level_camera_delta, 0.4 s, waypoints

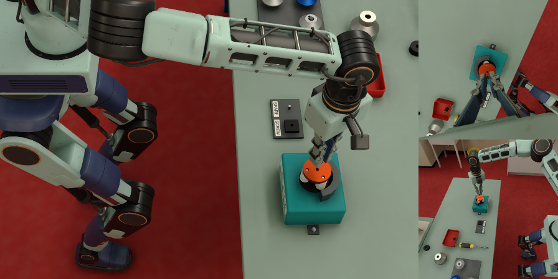R 220 960 582, -1 100 0, -84 -1 -55, 9. Base. Camera 1891, 0 84 54, 100 -1 0

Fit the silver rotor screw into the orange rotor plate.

R500503500500500500491
